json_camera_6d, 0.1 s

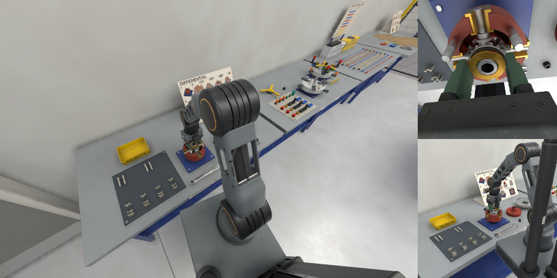R -82 23 743, 0 64 77, 82 -44 36, 51. Base. Camera 1564, 0 -63 -77
{"arm": {"position": [-0.082, 0.023, 0.743], "rotation": [-0.570, -0.632, 0.524, 0.822, -0.439, 0.364], "gripper": 0.051}, "base": [0.000, 0.000, 0.000]}

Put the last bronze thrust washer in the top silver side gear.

{"arm": {"position": [-0.082, 0.026, 0.747], "rotation": [-0.570, -0.633, 0.524, 0.822, -0.439, 0.364], "gripper": 0.041}, "base": [0.000, 0.000, 0.000]}
